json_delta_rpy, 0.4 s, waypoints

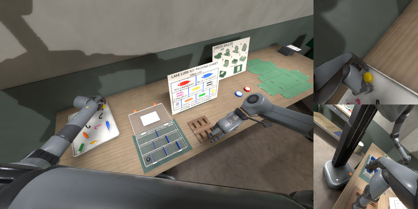R 376 -300 155, -6 5 -100, -50 86 7, 96, tips 17 -13 122, 29 105 124, 6 107 125, -13 40 66. L 576 472 22, 4 0 -100, -98 -17 -4, 24, tips 17 -18 124, 26 -74 125, 6 -44 75, -13 -41 66. Base. Head 6 54. Camera 122 7 730, 58 6 -81, 10 -99 0

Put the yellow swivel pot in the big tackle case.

{"right": {"position": {"x": 0.4, "y": 0.2, "z": 0.0}, "thumb": {"thumb_x": 0.3, "thumb_y": 0.2, "thumb_z": 0.0}, "index": {"index_x": 0.6, "index_y": 1.5, "index_z": -1.1}, "middle": {"middle_x": 0.0, "middle_y": 0.2, "middle_z": 0.0}, "ring": {"ring_x": 0.0, "ring_y": 0.2, "ring_z": 0.0}}, "left": {"position": {"x": -0.3, "y": 0.2, "z": -2.2}, "grip": 0.17, "thumb": {"thumb_x": 0.0, "thumb_y": -4.9, "thumb_z": -0.5}, "index": {"index_x": -0.6, "index_y": 6.0, "index_z": 0.0}, "middle": {"middle_x": 0.0, "middle_y": 0.0, "middle_z": -0.7}, "ring": {"ring_x": 0.0, "ring_y": 0.0, "ring_z": -0.4}}, "base": {"forward": 0.1, "left": -0.1, "turn_left": 0.0}}
